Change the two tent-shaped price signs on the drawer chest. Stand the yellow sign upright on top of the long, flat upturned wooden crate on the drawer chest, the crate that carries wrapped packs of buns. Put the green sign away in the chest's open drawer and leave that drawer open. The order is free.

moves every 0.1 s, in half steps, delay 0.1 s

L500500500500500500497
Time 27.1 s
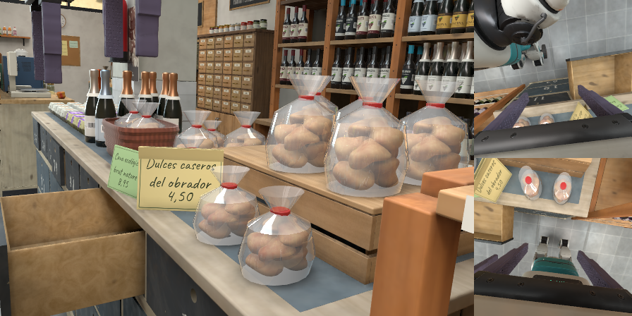C511 R465495385500600500552500414128e480443313 L419506429500600500449500586128e348459440

L501506514500492500500
L503516538500478500492
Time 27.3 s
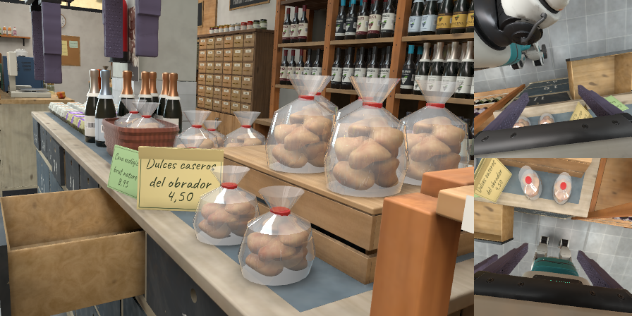C511 R465495385500600500552500414128e480443313 L419507430500600500447500585125e348460440

L506524556500468500500
L509526565500464500496
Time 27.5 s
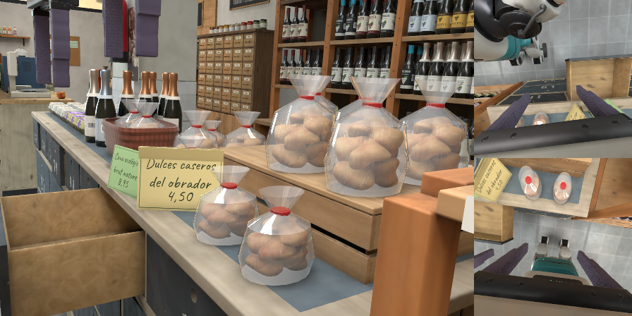C511 R465496385500600500552500414128e480443313 L420509436500600500437500577120e348461442

L508526566500464500500
L506528568501462499496
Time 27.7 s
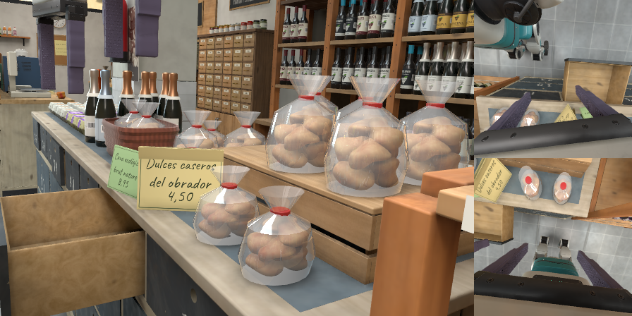C511 R465496385500600500552500414128e480443313 L421512443500600499427500568116e348463443

L508528569503462500500
L508528569501462501496e509498505
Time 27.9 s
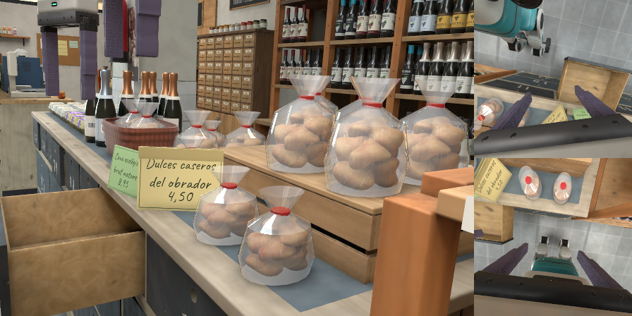C511 R465495385500600500552500414128e480443313 L422515451500600499417500556112e349464445

L509528568501462501500
L508526566503462500496
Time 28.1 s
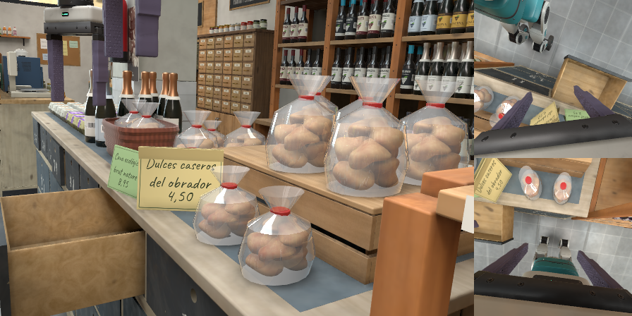C511 R465495385500600500552500414128e480443313 L423518458499600499410500544108e351463445

L506526568501462499500
L506528568501462499496
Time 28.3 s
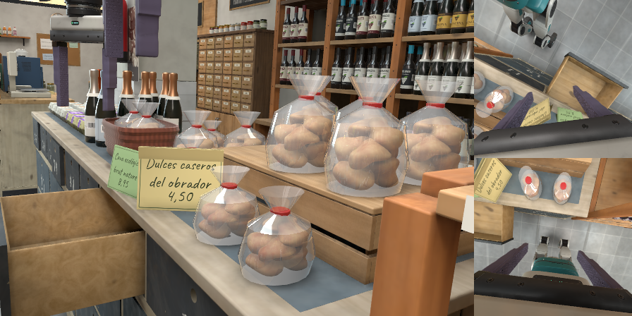C511 R465495385500600500552500414128e480443313 L424521466500600499405500530104e352464447

L509528568503462500500
L509526568503462500495
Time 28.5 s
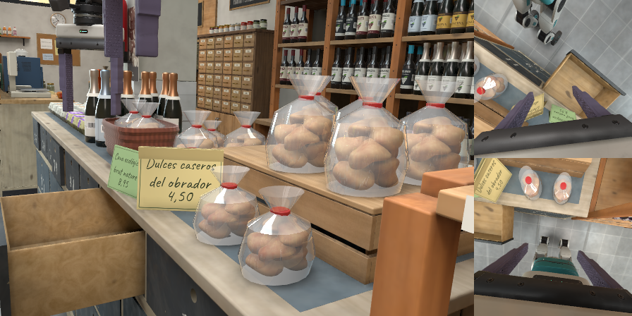C511 R465495385500600500552500414128e480443313 L425524473500600499401500515100e354464448

L506526568501462499500
L506528568501464499496
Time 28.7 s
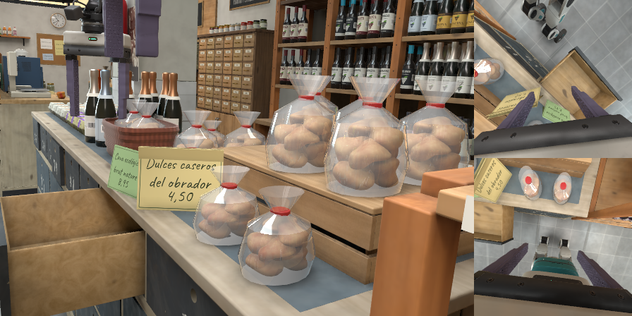C511 R465495385500600500552500414128e480443313 L426527481500600499400500501095e357464450

L509528568501464501500
L509528568501462501496
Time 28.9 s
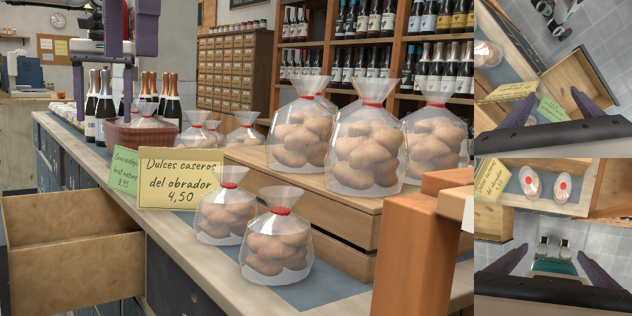C511 R465495385500600500552500414128e480443313 L426531488499600499401499487091e361464452

L509528568501462499500
L506528568501462499496
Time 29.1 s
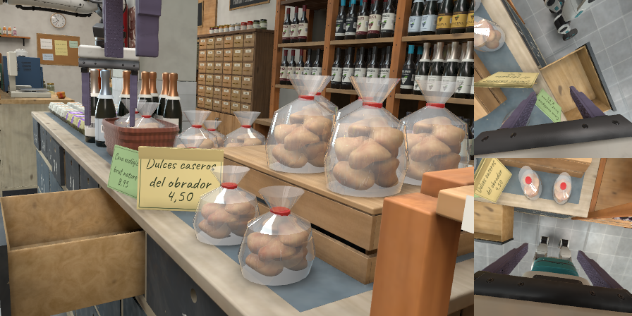C511 R465495385500600500552500414128e480443313 L427534495500600499404499472087e365464454

L508526566503462500500
L509526568503462500496
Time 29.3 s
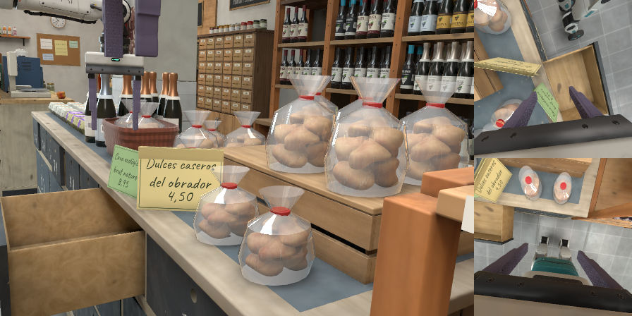C511 R465495385501600500552500414128e480443313 L428537503499600499409499458083e370465456

L509526568503462500500
L509528568501462499497
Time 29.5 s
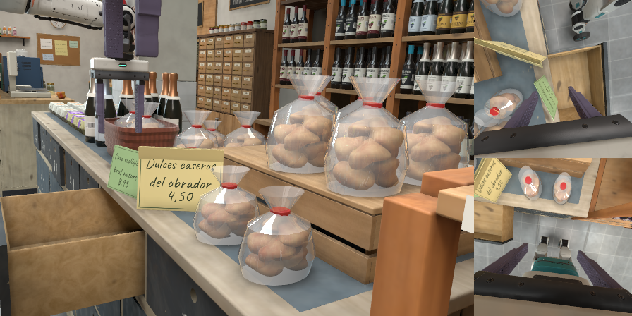C511 R465495385500600500552500414128e480443313 L429540510499600499416499445079e376467458

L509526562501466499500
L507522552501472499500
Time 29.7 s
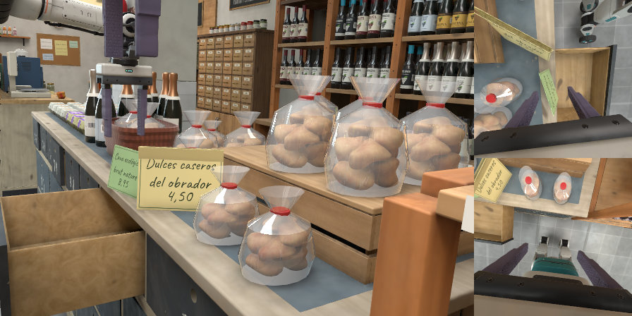C511 R465495385500600500552500414128e480443313 L430543517500600499425499434076e382470461

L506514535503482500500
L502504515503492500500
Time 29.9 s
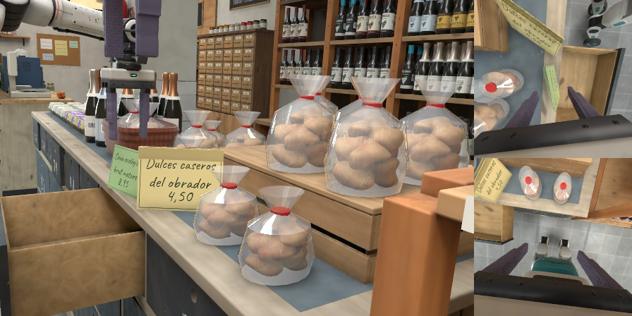C511 R465496385500600500552500414128e480443313 L431545521499600499430499429076e385472462

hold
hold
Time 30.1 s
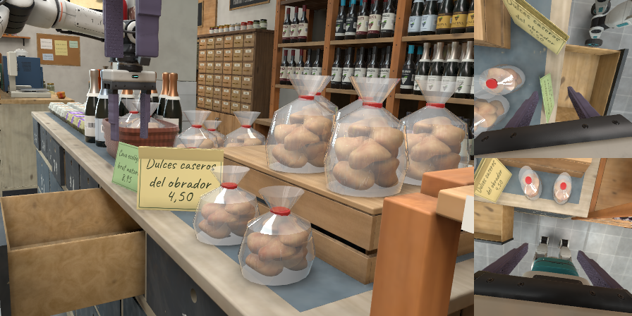C511 R465495385500600500552500414128e480443313 L431544522500600500431500428076e385472462

L500500503
L498500517
